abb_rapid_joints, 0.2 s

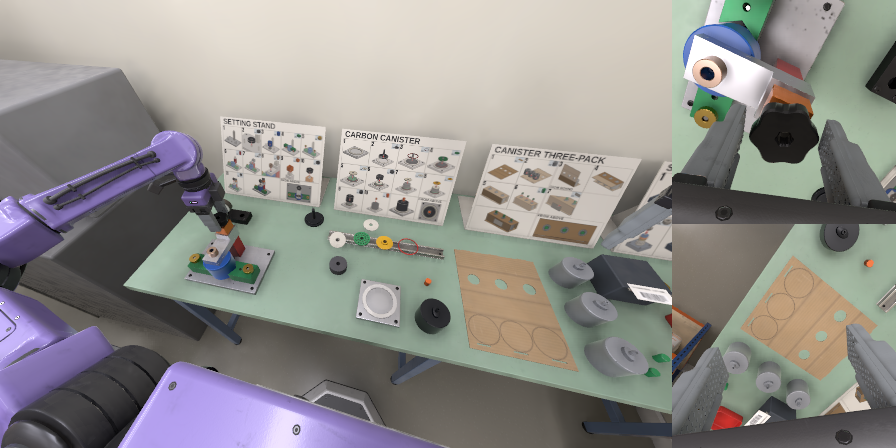R joints 170 68 49 111 64 152 -162, 352 -329 417, 0 0 -100, 64 77 0, 94. L joints 141 81 41 104 -48 -109 -18, 455 443 183, 0 0 -100, 96 30 0, 59. Torso joints 815. Base. Camera 126 19 648, 63 16 -76, 24 -97 0
T_ROB_R: MoveAbsJ [169.9,68.4,49.4,111.4,63.8,151.6,-162.1], vmax, fine, tool0;
T_ROB_R: g_MoveTo 94.0;
T_ROB_L: MoveAbsJ [141.2,80.6,40.9,103.9,-47.6,-109.0,-17.9], vmax, fine, tool0;
T_ROB_L: g_MoveTo 58.7;
Set_torso [815.3];
Set_base [0.0,0.0,0.0];

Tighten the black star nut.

T_ROB_L: MoveAbsJ [144.7,79.9,36.9,104.0,-47.5,-108.1,17.2], vmax, fine, tool0;
